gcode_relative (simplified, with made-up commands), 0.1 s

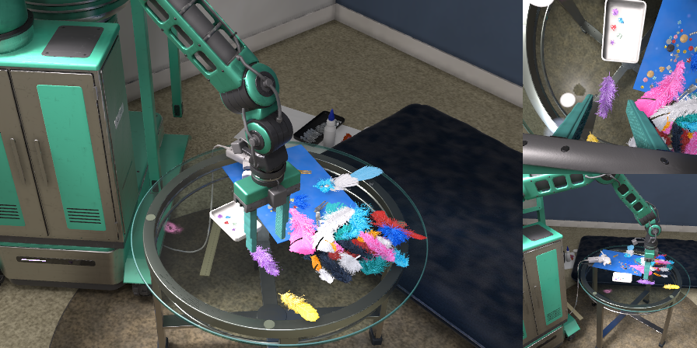R 568 575 61, 0 0 -100, -61 80 0, 62. Camera 1596 608 1048, -78 -4 -62, -6 100 2

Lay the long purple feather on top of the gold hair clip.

G91 G1 X2.2 Y-1.1 Z-4.8 A-0.1 B-0.2 C-0.4 S62.2
